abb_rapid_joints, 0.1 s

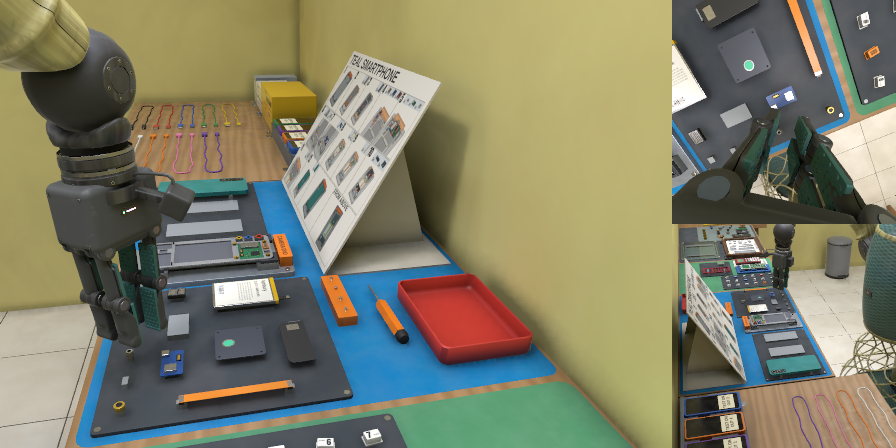R joints 158 23 26 131 -47 -47 98, 544 -156 60, 5 -4 -100, -70 -71 0, 21. Torso joints 419. Camera 603 -649 359, 28 88 -39, 96 -29 2
MoveAbsJ [158.4,23.3,25.6,130.5,-47.3,-46.9,98.0], vmax, fine, tool0;
g_MoveTo 21.3;
Set_torso [419.4];

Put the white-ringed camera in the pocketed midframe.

MoveAbsJ [161.0,16.6,21.6,130.6,-41.5,-43.9,116.1], vmax, fine, tool0;
g_MoveTo 14.3;
